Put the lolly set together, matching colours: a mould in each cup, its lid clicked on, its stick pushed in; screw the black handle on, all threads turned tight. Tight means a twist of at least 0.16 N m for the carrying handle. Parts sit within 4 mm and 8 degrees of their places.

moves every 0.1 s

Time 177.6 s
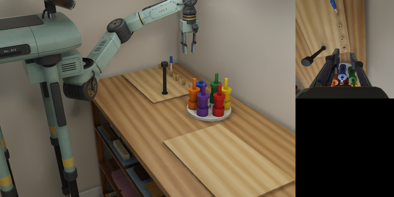C527 R543629647501600499596500527030e460603640

R470504549e478504511
R469504550e479504510
R470506549e481504508
R473513544
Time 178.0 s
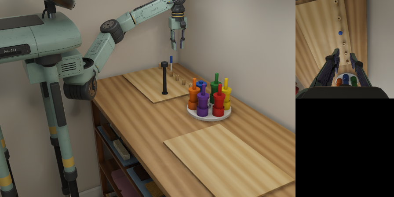C527 R532631668500600499596500527030e451604645

R478520536
R486523523
R493521512
R499514503
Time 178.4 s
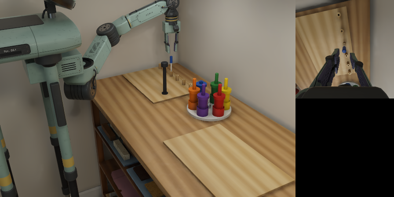C527 R526640679500600499596500527030e446610648

R500507500
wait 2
R500500500
hold
R500503500
